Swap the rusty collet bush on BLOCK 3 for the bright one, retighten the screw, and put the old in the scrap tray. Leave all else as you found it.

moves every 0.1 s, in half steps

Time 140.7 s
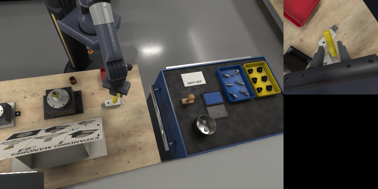C566 R497700334502600502595498468036e471600402

R497488512513520479500
R497494516513524475500
R495498518513524475500
R491500522511526477500
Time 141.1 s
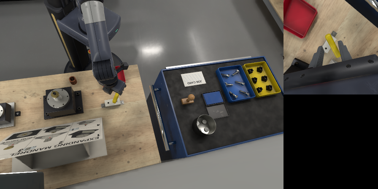C566 R496698337521597510586486452039e466599402

R489500523511526477500
R489498523511526477504
R489500523509528478500
R487502523507530478503
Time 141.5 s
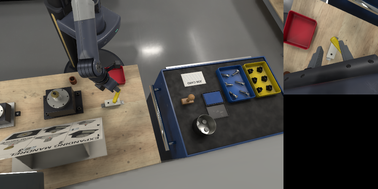C566 R494699341539591511571477434043e461597404

R485502521507530478500
R481502519507530480500
R479502517507530480500
R479502515505530480503
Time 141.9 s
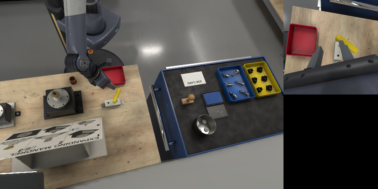C566 R490699345555584505550472418045e455595406

R475506513505532482500
R473506511505532484500
R470506506505532484500
R466506504505532484500
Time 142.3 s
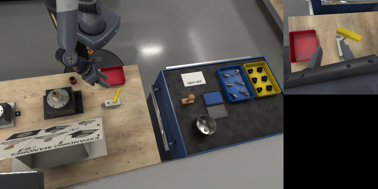C566 R485700347565576493525470408048e451594409

R460508504505534484500
R456508504505534486504
R454508503505534488500
R452508503503534488500
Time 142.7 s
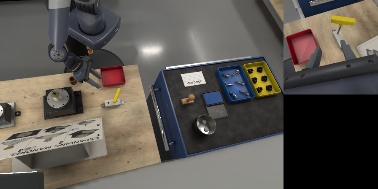C566 R475702348569569478497472404052e445594410

R448510507503534488500
R445512509505534490503
R445514511507536490500
R445512513505536490500
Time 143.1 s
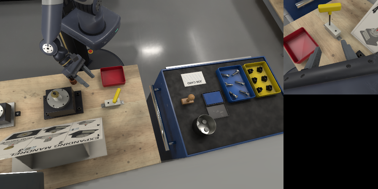C566 R463705350566564462469477408055e439594411

R447512515504534492500
R447514517504534492500
R449516519506536492500
R453516521506536492503
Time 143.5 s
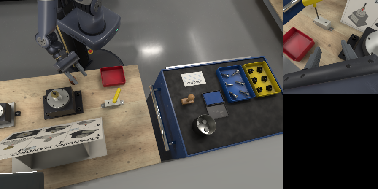C566 R451708353558562447444483419055e433594413

R457516522506534494500
R459518522506536494503
R463520522506536494500
R469522522508536494500
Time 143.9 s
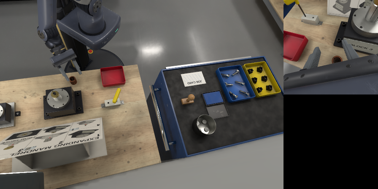C566 R442712358546562436424490436059e429594415

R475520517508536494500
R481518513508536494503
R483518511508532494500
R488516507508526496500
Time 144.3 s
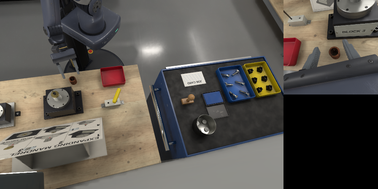C566 R437716361531564430409497458062e428595414

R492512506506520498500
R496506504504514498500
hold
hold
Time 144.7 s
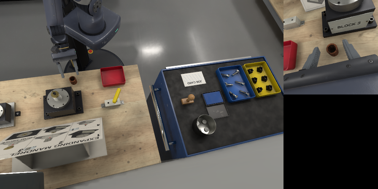C566 R436718362524567429405500468062e429595413

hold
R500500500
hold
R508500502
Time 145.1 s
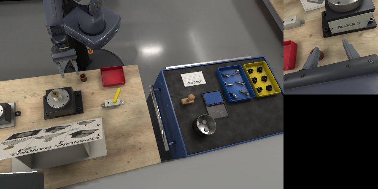C566 R436718362524567429405500468062e428595413

R520500505
R532500508
R539500512
R537500512
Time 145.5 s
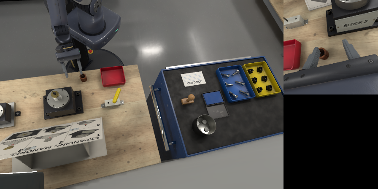C566 R442718364524567429405500468062e432595412

R530500510
R518500505
R508500502
hold
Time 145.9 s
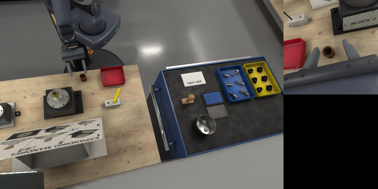C566 R446718365524567429405500468062e434595411

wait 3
R502500498
hold
R502500500
hold
hold
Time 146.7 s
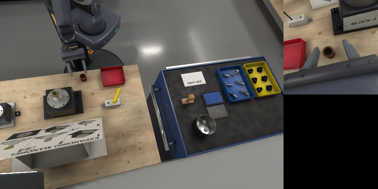C566 R446718365524567429405500468062e434595411

R514506501
R526512501500500500497
R522522501
R512528501498500500493
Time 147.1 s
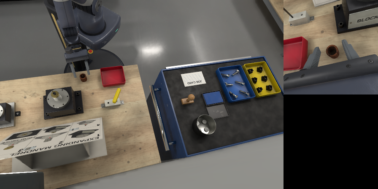C566 R450722365524567429405500468055e435597406

R504532498
R502528498500500500494
R502524498
R502520498
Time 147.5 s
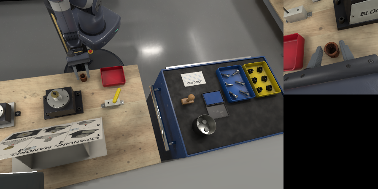C566 R451728364524566429405500468046e432604396

R500512498
hold
hold
R500500502500500500460
R500500502500500500460
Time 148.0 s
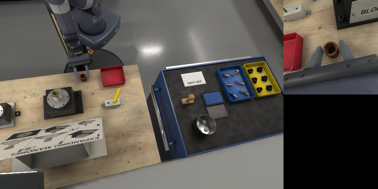C566 R450729364524566429405500468045e432606394

R502500500500500500460
R502500500500500500464
hold
hold
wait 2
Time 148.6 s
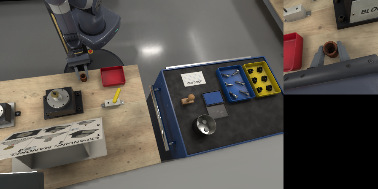C566 R451729364524566429405500468034e432606394

R502480500
R508460502500498500500
R524448505500490500500
R540450506500480500500
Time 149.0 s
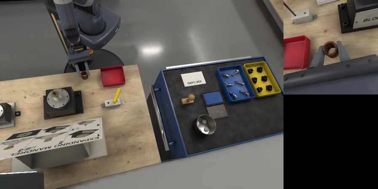C566 R454720365528566431407500463034e436599403

R558456509500472500500
R571462512500466500500
R579472514500462500500
R581482514500462500500
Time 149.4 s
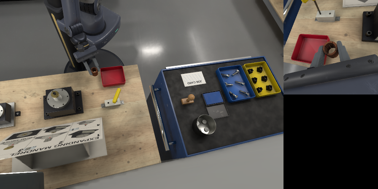C566 R469714368544567440420499441034e445591415

R583490515500462498500
R583496515498464498500
R573502514498466498500
R561504513500470500500
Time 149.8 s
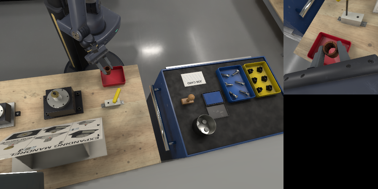C566 R486713371558566453438499422034e452591414

R540508508500482500500
R524512505500490500500
R510510503
hold
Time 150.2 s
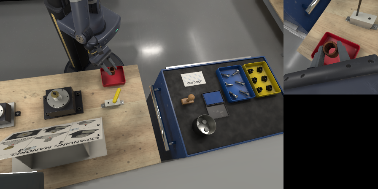C566 R490715372561567457443499418034e454593410

hold
R500498500
R500500500
R500514500
R500528500
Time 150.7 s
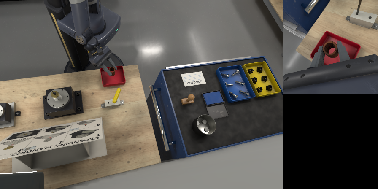C566 R490717372561567457443499418034e454594408

R500538500
R500542500
R500536500
R500526500
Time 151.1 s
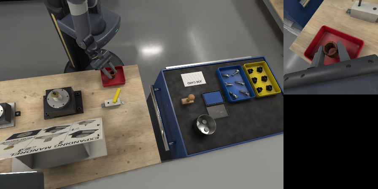C566 R491725371561567457443499418034e455601396

R500518502
R500512502500500500516
hold
R500500500
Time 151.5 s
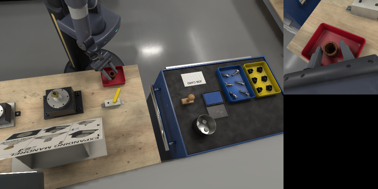C566 R491728372561567457443499418050e455604392

R500500500
hold
hold
R496480504
R494456506
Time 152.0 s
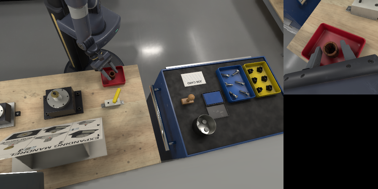C566 R490726372561567457443500418050e454603394

R489436509
R483426513500500498513
R469418522
R458416528500500500520
